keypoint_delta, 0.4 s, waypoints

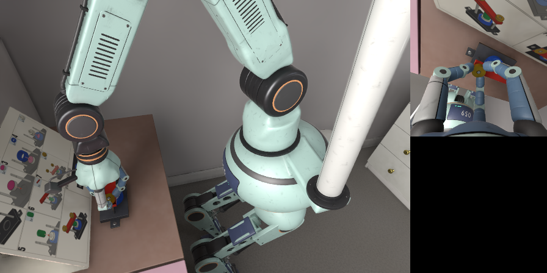R -206 528 350, 0 100 0, -20 0 98, 21, tips 0 -18 146, 17 8 146, -14 12 146. Base. Camera 610, 4 67 74, 100 -5 0

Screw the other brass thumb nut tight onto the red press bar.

R501498500501500488498500510t500493500i505505500m493503500
